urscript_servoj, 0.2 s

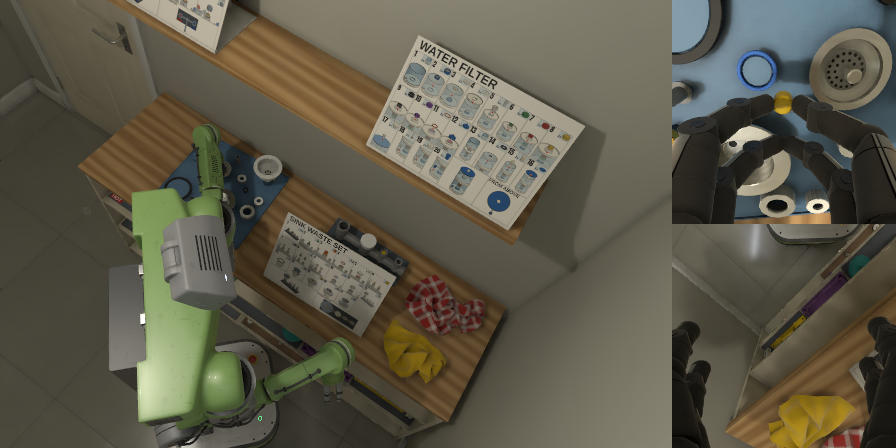R joints -11 -54 94 78 106 164 27, 357 -133 194, 0 -1 -100, 0 100 -1, 126, tips 18 -74 147, 18 74 147, -18 74 147, -18 -74 147. L joints 89 8 53 39 137 124 -93, 88 700 76, 1 -1 -100, 77 63 0, 12, tips 19 13 147, 18 -15 147, -18 -7 146, -18 6 146. Torso joints 769. Base. Camera 138 -405 1775, 20 43 -88, 97 -20 12
servoj([-0.1911, -0.9426, 1.6419, 1.3616, 1.8477, 2.8599, 0.4674]) # right
rq_move(0) # right
set_thumb([0.018, -0.074, 0.147]) # right
set_index([0.018, 0.074, 0.147]) # right
set_middle([-0.018, 0.074, 0.147]) # right
set_ring([-0.018, -0.074, 0.147]) # right
servoj([1.5497, 0.1312, 0.9292, 0.6807, 2.3917, 2.1598, -1.6148]) # left
rq_move(232) # left
set_thumb([0.019, 0.013, 0.147]) # left
set_index([0.018, -0.015, 0.147]) # left
set_middle([-0.018, -0.007, 0.146]) # left
set_ring([-0.018, 0.006, 0.146]) # left
set_torso([0.769])
set_base([0.000, 0.000, 0.0000])

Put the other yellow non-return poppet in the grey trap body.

servoj([-0.1796, -0.9427, 1.6399, 1.3623, 1.8538, 2.8577, 0.4603]) # right
servoj([1.5484, 0.1153, 0.9429, 0.6898, 2.3872, 2.1664, -1.6177]) # left
rq_move(255) # left
set_thumb([0.019, 0.008, 0.145]) # left
set_index([0.018, -0.008, 0.145]) # left
set_middle([-0.018, -0.003, 0.144]) # left
set_ring([-0.018, 0.002, 0.144]) # left
set_base([0.020, -0.039, -0.0018])
